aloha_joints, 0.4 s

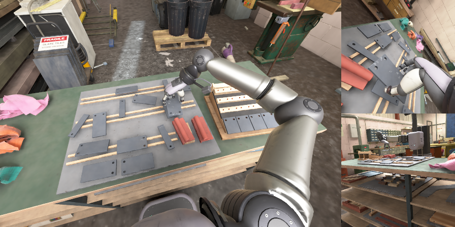R joints 98 58 90 98 -57 -70 -48, 476 -119 937, 0 1 -100, 9 100 1, 35, tips 13 6 105, 12 70 105, 5 38 53, -8 36 47. Torso joints 680. Base. Head -14 53. Camera 124 -20 1345, 59 -15 -80, -25 -97 0
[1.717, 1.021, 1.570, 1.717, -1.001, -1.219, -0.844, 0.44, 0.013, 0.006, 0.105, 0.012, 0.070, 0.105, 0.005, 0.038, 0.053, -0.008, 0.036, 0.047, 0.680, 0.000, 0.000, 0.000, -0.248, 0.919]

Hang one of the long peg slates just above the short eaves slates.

[1.733, 1.420, 1.609, 1.925, -1.115, -1.200, -0.578, 0.26, 0.014, 0.028, 0.103, 0.015, 0.051, 0.102, 0.005, 0.038, 0.053, -0.008, 0.036, 0.047, 0.683, 0.000, 0.000, 0.000, -0.247, 0.919]
